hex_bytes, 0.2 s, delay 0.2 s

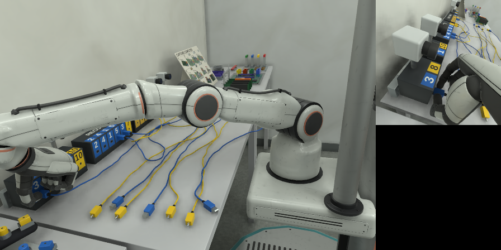R -411 398 594, -31 94 13, 38 0 92, 5, tips 23 48 155, 27 84 156, 9 64 89, -14 61 79, -31 59 72. Base. Camera 429, -3 36 93, 100 8 0

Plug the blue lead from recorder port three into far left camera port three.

79A8027E38368347C3F198008008007F38078008007E58598067E984E8047E9837800800800
